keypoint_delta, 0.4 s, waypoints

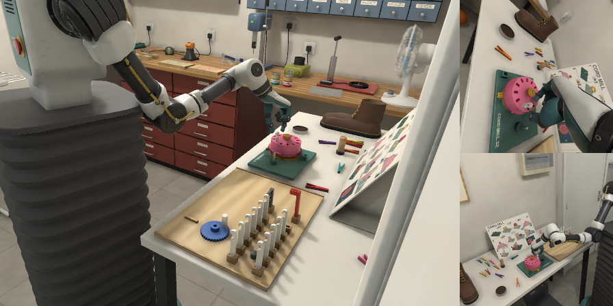R 187 413 1038, 11 97 -24, 91 0 40, 13, tips 15 27 125, 15 67 126, 6 43 72, -10 41 63, -22 39 57. Base. Camera 535, 2 45 90, 100 -5 0

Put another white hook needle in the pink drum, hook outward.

R514472423485503519490502506t500500500i500499500m500500502r500500502l500500502 B500500500
